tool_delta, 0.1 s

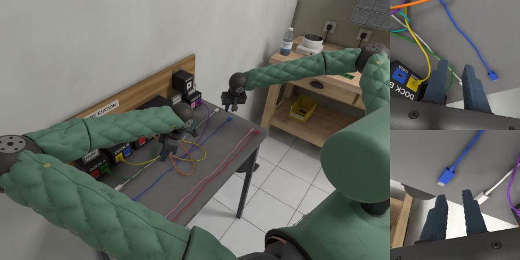R 196 795 1088, -5 94 34, -99 0 -14, 21. L -102 752 715, -35 94 -1, 7 1 -100, 21. Camera 875, 2 65 76, 100 -3 0

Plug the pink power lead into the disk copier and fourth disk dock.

R520481492507500517500 L498546507492500483500
